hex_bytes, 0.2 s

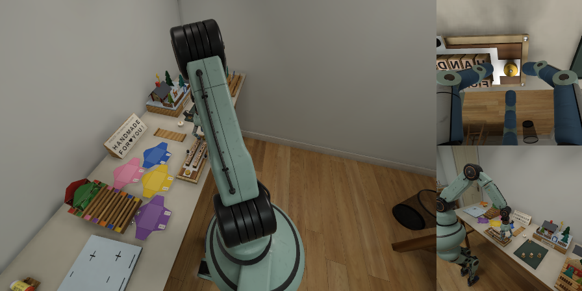R -78 657 623, 0 100 1, 75 -1 66, 49, tips 0 -34 146, 28 13 146, -26 18 146. Base. Head -73 51. Camera 728, 0 77 64, 100 0 0

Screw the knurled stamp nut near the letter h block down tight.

70978A6BD80080080094D8008008007EA8018008087F1800800800800800800
